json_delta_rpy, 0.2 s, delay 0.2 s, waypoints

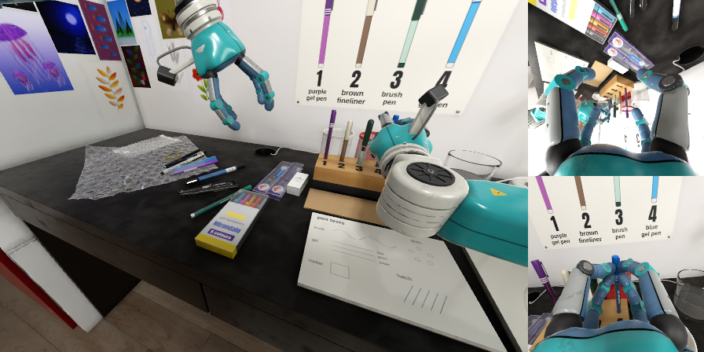R 571 -196 148, 96 -25 13, -7 -65 -76, 8, tips 0 -10 121, 11 0 123, 0 12 122, -9 0 121. L 518 84 186, 14 -43 -89, 47 82 -33, 76, tips 0 45 123, 45 0 123, 0 -44 123, -44 0 123. Camera 166 12 253, 86 11 -50, 12 -99 0

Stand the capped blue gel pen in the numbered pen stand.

{"right": {"position": {"x": 0.6, "y": 0.0, "z": -6.1}, "rotation": {"roll": 0.4, "pitch": 0.9, "yaw": 0.1}, "grip": 0.19, "thumb": {"thumb_x": 0.0, "thumb_y": -9.5, "thumb_z": 1.0}, "index": {"index_x": 11.2, "index_y": 0.0, "index_z": 0.2}, "middle": {"middle_x": 0.0, "middle_y": 11.2, "middle_z": 0.2}, "ring": {"ring_x": -11.0, "ring_y": 0.0, "ring_z": 0.6}}, "left": {"position": {"x": 1.1, "y": -0.6, "z": -0.3}, "thumb": {"thumb_x": 0.0, "thumb_y": -0.2, "thumb_z": -0.2}, "index": {"index_x": -0.1, "index_y": 0.0, "index_z": -0.2}, "middle": {"middle_x": 0.0, "middle_y": -0.3, "middle_z": -0.2}, "ring": {"ring_x": -0.7, "ring_y": 0.0, "ring_z": -0.5}}}
